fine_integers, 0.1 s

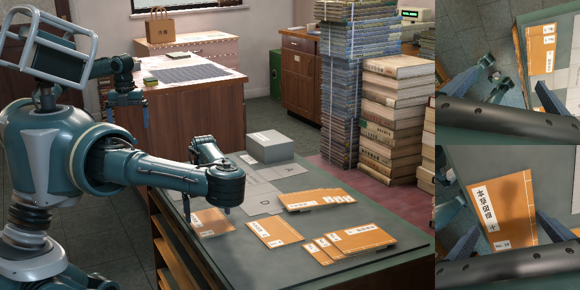R 333 -264 41, -1 0 -100, 92 -40 -1, 110. L 370 154 225, 0 0 -100, 67 -74 0, 110. Base. Camera -533 -1247 726, 64 69 -34, 72 -70 -5
33279,-26415,4052,-26238,-17216,92,11000,36951,15359,22511,-29296,-11272,30,11000,0,0,0

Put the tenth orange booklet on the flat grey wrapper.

33361,-26474,3152,-26232,-17214,103,11000,36954,15361,22502,-29294,-11274,33,11000,-7,-4,0
